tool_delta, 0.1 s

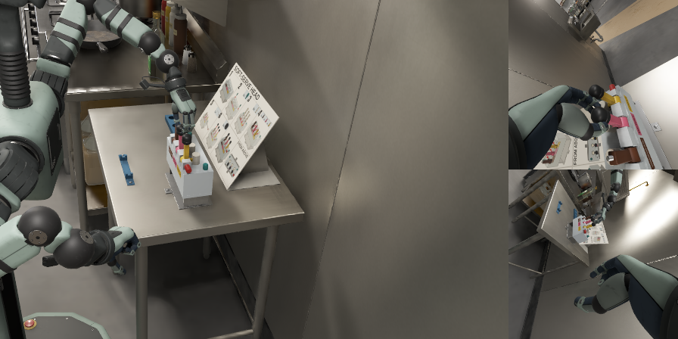R -180 836 869, 32 93 20, 21 -27 94, 28, tips 13 11 104, 13 67 106, 5 37 62, -8 34 55. L -131 867 1483, 0 100 0, -69 0 72, 23, tips 12 -21 104, 20 -57 105, 5 -56 105, -8 -36 47. Base. Camera 1954, 6 56 83, 99 -10 0

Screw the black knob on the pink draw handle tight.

R500500500500500500501t500500500i500499500m500500499r500500500 L500500500500500556485t500489497i499507498m500503499r500501501 B500500500
